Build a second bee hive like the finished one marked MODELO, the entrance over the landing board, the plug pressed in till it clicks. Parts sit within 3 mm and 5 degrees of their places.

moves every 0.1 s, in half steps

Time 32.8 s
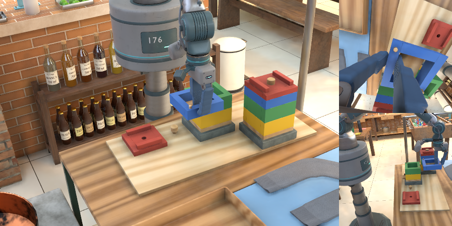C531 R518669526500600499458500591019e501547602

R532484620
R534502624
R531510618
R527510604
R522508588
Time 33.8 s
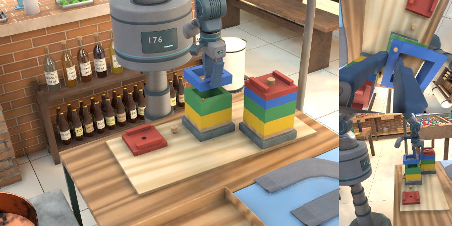C531 R530672567500600500458500591019e510528617

R498496504
hold
hold
hold
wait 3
R500496504
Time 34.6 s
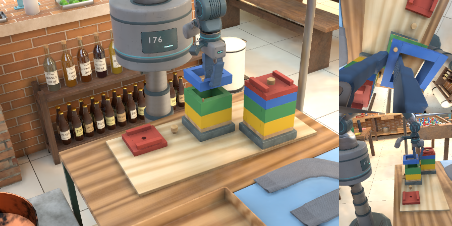C531 R530672568500600500458500591019e510528618

R501496507
hold
hold
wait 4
R499502497
R498506492
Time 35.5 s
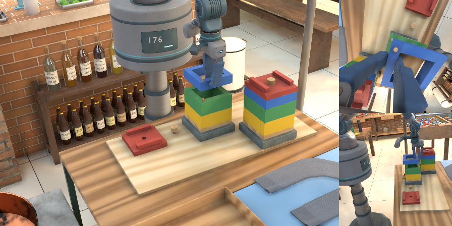C531 R530672568500600500458500591019e510528618

R497510489503498499500
R497512489
R498514492
R497516496
R497516501
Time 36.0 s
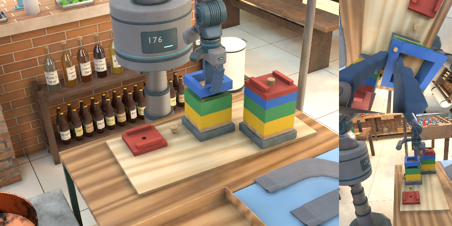C531 R530676565500600501458499591019e511533614

R499512502
R499510502
R499510502
R499510502
R499508502
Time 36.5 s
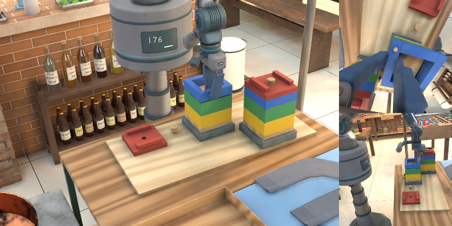C531 R530680565500600501458499591019e511535612

R499504502
hold
hold
R499496502500500500500
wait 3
R499498502500500500515
hold
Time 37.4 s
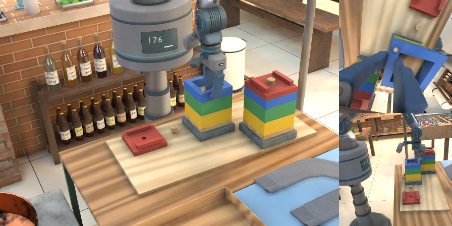C531 R530681565500600501457499591020e512536612

hold
hold
hold
hold
R497496505
R495490509
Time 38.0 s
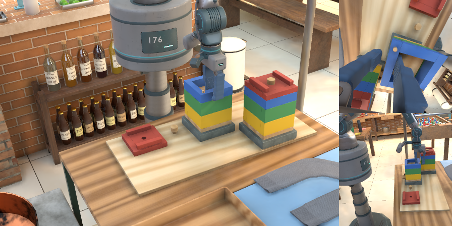C531 R530680565500600501458499591035e512536612

R495472509
R495452504
R487430499
R470424492
R438464480
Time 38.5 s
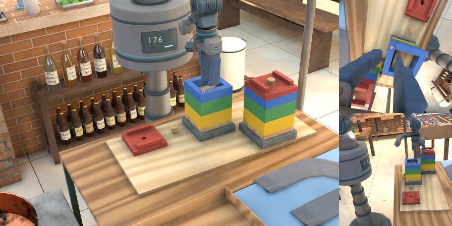C531 R525666565500600500457500590035e507526618

R407514469501500498497
R391542462
R388546463
R392544468
R393544466496500503500
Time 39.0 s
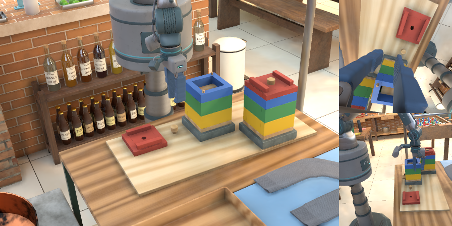C531 R500676556501600502457499590032e492533609

R393544466
R398548466
R422560475
R453572486
R480570496
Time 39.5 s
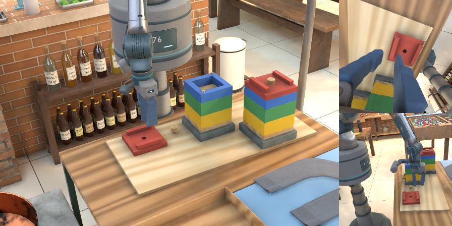C531 R476693548501600501457500590032e478547600

R495560502
R501544503
R501530503
R501516503
R502506501
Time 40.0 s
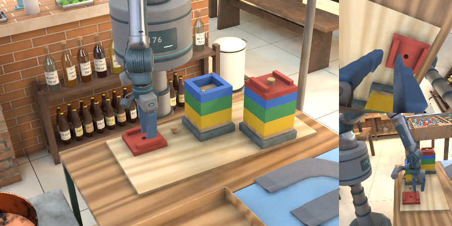C531 R476703548500600500457500590032e478556596

hold
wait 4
R503498504
hold
hold
hold
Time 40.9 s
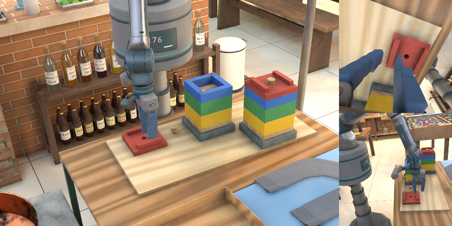C531 R476703548500600500457500590032e478556596

R503514506
R503530511500502500500
R502540508
R501538503
R501534503
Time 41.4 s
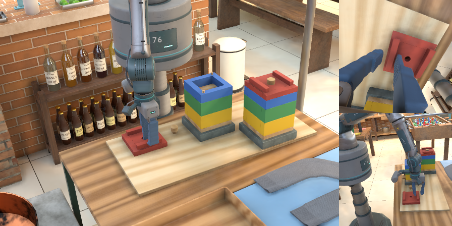C531 R477711549500600501458500591032e478563593

R501522503
R501510503
R501502503
hold
R501502503500500500469
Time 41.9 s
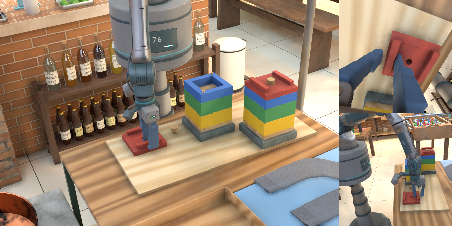C531 R477714549500600500458500591032e478565593

hold
hold
hold
hold
hold
R500482504
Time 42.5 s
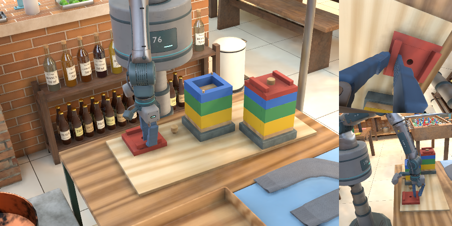C531 R477714548500600500458500591015e478565593

R500456504
R501420503
R501396503
R502382501
R502376501
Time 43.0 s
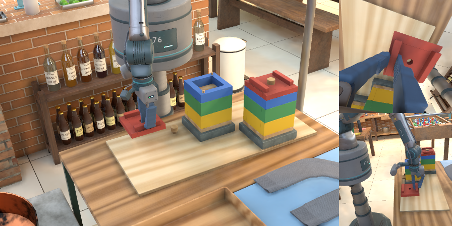C531 R477694549500600499458501591015e478548599

R505374503502502501500
R511378506502510501500
R532396516500530500500
R554418526500550500500
R568448531502560501500
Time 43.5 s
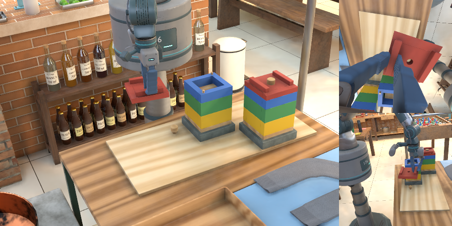C531 R483665552500600499479501598015e482527613

R569470531503562499500
R569482531501564498500
R569482531501564498500
R568482533501564498500
R568484533500564500500
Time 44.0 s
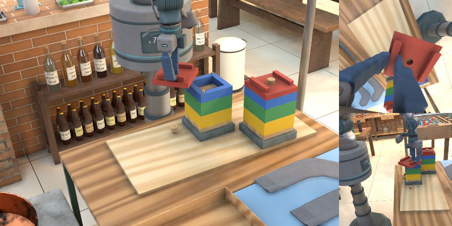C531 R501660560500600500538500593015e492521619

R568484533500564500500
R567484532501564498500
R561486529501558498500
R554490526501552498500
R546502523501544498500
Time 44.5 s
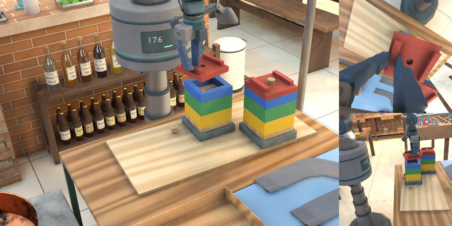C531 R517657567499600500579501562015e501518624

R535514519501536498500
R521522512500522500500
R509520505
R501512503499502497500
hold
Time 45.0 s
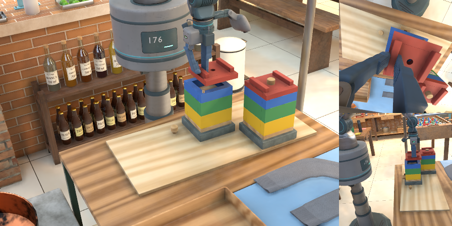C531 R524662570500600500591500542015e505521623

hold
hold
hold
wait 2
R497498501
hold
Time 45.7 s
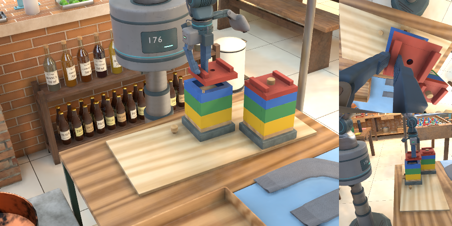C531 R524662570500600500591500542015e505521623

hold
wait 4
R491498504
R485502506
R483506506
R485508506
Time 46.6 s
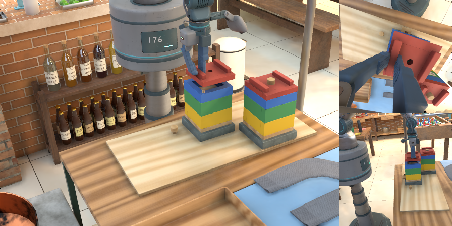C531 R522663570500600500591500542015e504521622

R488508505
R491510504
R495512504
R498512504
R499510502
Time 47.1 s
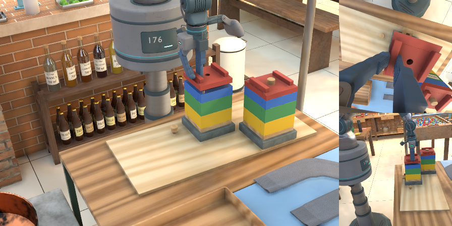C531 R520667571500600500591500542015e504523620

R499510502
R499510502
R498508504
R499504502
hold
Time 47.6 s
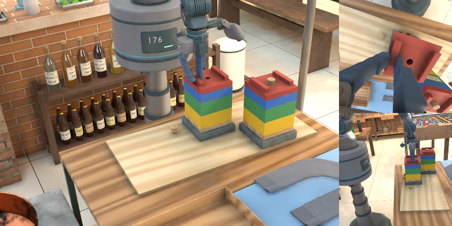C531 R520670571501600500591499542015e504525619

hold
hold
R499498502499500502515
hold
hold
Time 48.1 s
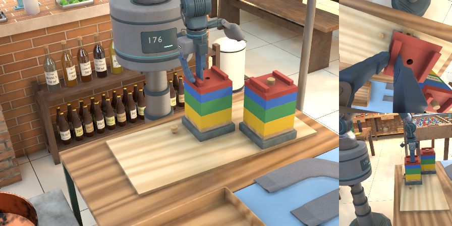C531 R520670571501600500591499542016e504525619

hold
hold
hold
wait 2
R501492503
R503484504
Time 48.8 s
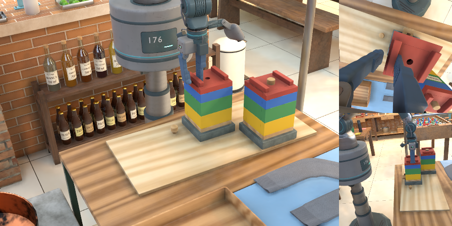C531 R520670570500600500591500542030e504524619

R502468505
R496454503500494500500
R485452503500474500500
R471464502500452500503
R465482501500440500500
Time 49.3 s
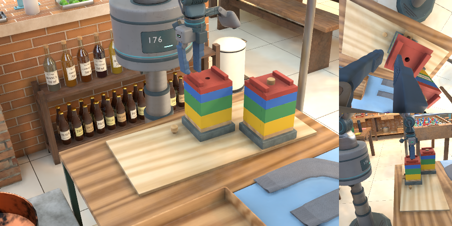C531 R518661571500600499584500554030e501518624

R463496500502436501504
R462504502502434501500
R463506505500434500500
R461506504500434500500
R462506502500434500504
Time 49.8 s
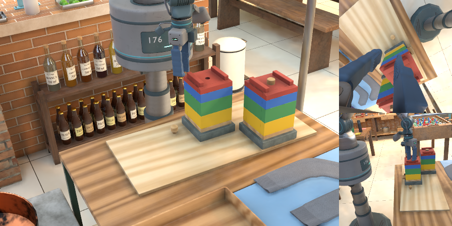C531 R508661571501600500533500595034e496518623

R462510502499434502500
R464516503499434502500
R463528505500434500500
R464544503500436500500
R471576502499452502500
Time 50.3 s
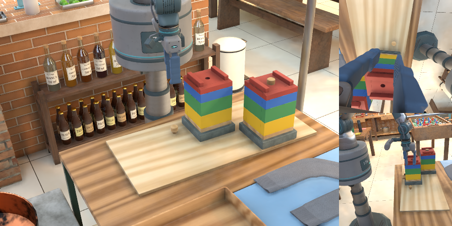C531 R498668571501600500472500596038e491522618

R483602502499470502500
R494610503499486502500
R498598504
R501580503
R500564504
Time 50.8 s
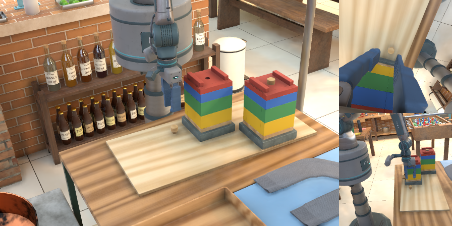C531 R495695571500600500458500591038e492541604

R501546503
R499530502
R499516502
R499506502
hold
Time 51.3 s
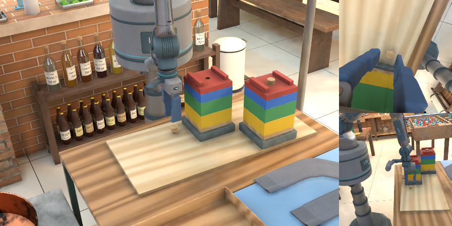C531 R495703571500600500458500591038e492548600

hold
hold
R507516504
R511534506
R509542505
R504540502
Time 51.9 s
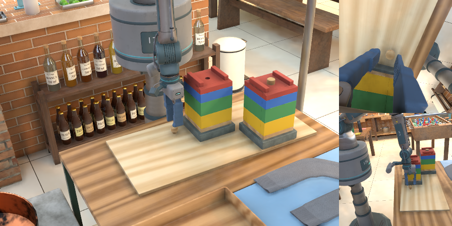C531 R497709572500600500459500591038e494553598

R501534503
R500524504
R501510503
R500502500
hold
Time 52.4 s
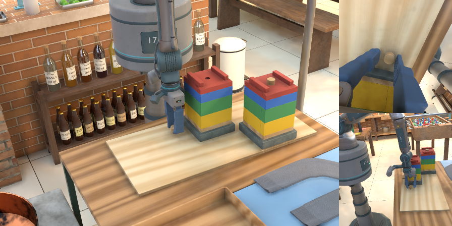C531 R497715572500600500459500591038e494559596

R499498502500500500462
hold
hold
hold
hold
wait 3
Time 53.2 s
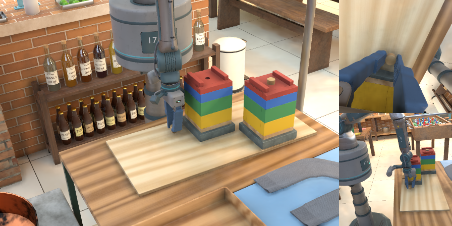C531 R497715572500600500459500591024e494559596

R501476503
R501452503
R500424500
R499404502
R499388502
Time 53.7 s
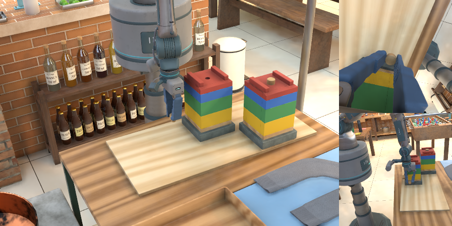C531 R497701572500600499459501591024e493546601

R501380503
R502378501
R504378502
R513382505
R530390508
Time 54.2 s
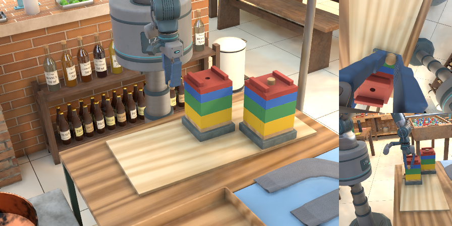C531 R498669572500600499459501591024e491521619

R564420512
R592454519
R603480520
R594496520
R573512517
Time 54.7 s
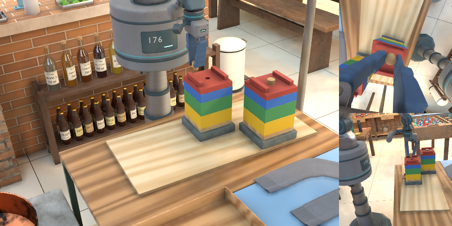C531 R520657576499600500459500591024e502515628

R551524512
R526528507
R510524503
R501514503
hold
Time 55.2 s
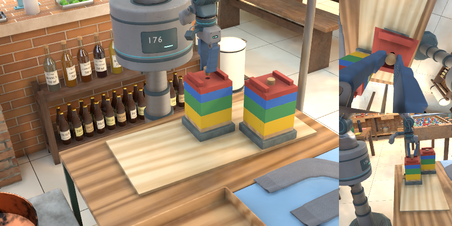C531 R527663578500600500459500591024e508519626

hold
hold
hold
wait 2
R499500502
R498504504
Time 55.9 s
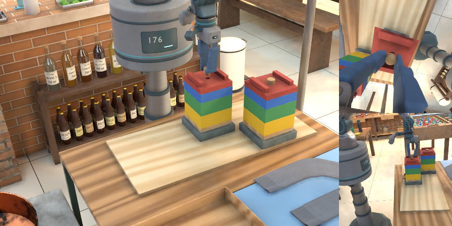C531 R527664578500600500459500591024e508519626

R500508504
R500508504
R498508504
R498508504
R498510504
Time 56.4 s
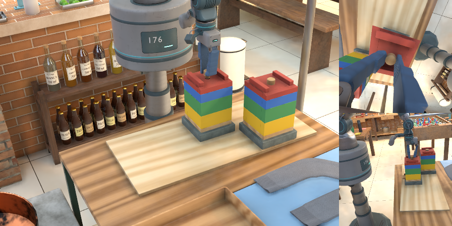C531 R527667578500600500459500591024e508521624

R499510502
R499510502
R499510502
R499512502
R499514502
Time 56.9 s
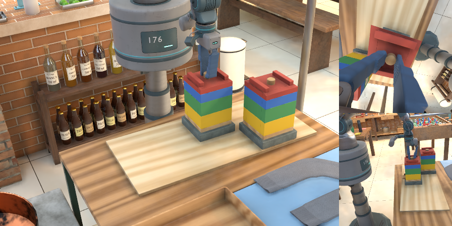C531 R527669578500600499459500591024e509522623

R499518502
hold
R499510502
R499506502
R499502502
R499498502
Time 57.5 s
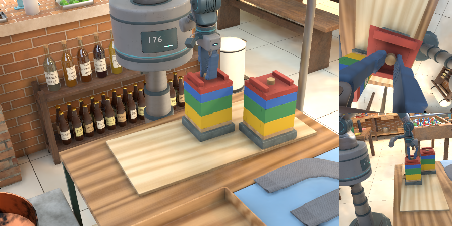C531 R527670578500600500459500591024e509523622

hold
hold
R499498502498500499510
R499498502500500500507
hold
hold
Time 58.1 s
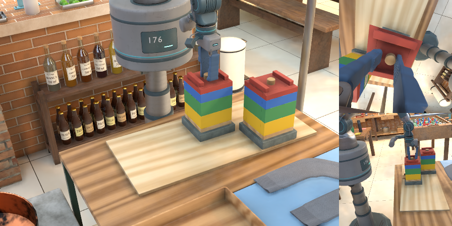C531 R527670578499600500459499591034e509523622

hold
hold
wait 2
R498492504
R497486505
R497472505
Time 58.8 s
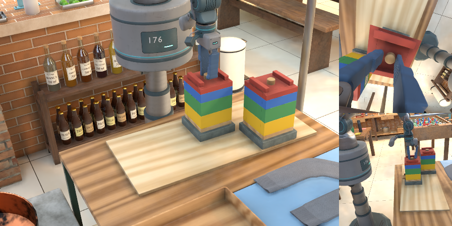C531 R527668579500600500459500591031e509522623

R497458505500500500504
R495438509
R491426516500500500516
R486430533
R480444548500500500509
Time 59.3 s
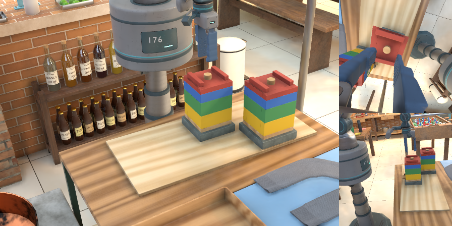C531 R525652584500600500459500591051e504512634

R480458548
R481472542500500500505
R484482532
R490488522
R495492513
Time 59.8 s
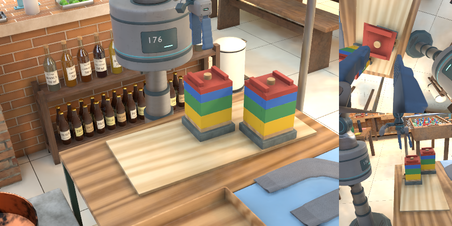C531 R521646592500600499459501591061e500505643

hold
hold
hold
hold
hold
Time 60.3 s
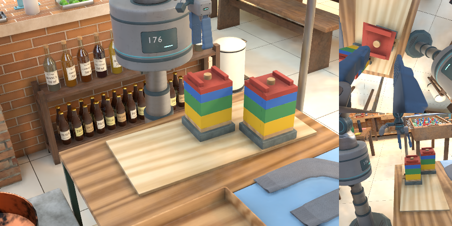C531 R521646593500600500459500591061e500504644

hold
hold
hold
